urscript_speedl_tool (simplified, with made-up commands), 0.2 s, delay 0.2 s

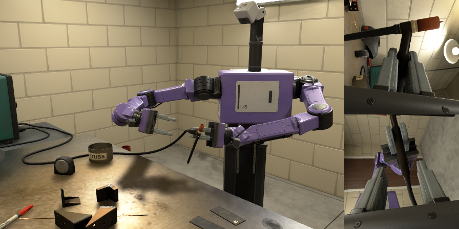R -6 316 1174, 94 17 -29, -23 95 -19, 45. L 79 322 1109, -88 -22 -42, 13 -96 24, 17. Camera 479, 0 22 98, 100 1 0

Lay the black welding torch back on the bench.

right: speedl(in_tool([0.000, -0.003, 0.004, 0.03, 0.01, -0.01]), a=5)
right: rq_move(132)
left: speedl(in_tool([0.000, 0.000, 0.000, 0.00, 0.00, 0.00]), a=5)
left: rq_move(255)
